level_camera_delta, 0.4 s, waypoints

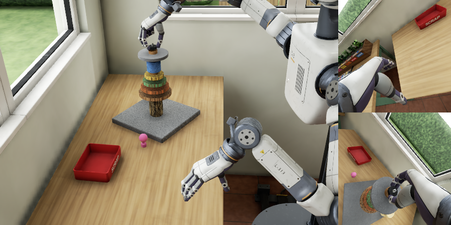R -84 613 1552, 1 100 0, -98 1 -20, 25, tips 15 26 124, 24 66 125, 6 68 125, -10 42 56, -22 42 51. L 80 796 896, 0 100 0, 100 0 10, 96, tips 15 12 123, 21 -106 124, 4 -106 125, -13 -107 122, -28 -104 102. Base. Camera 958, -2 51 86, 100 3 0

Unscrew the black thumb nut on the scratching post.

R498500501499403500485t499509498i499496499m500495499r500501499l501499500 L500500500 B500500500
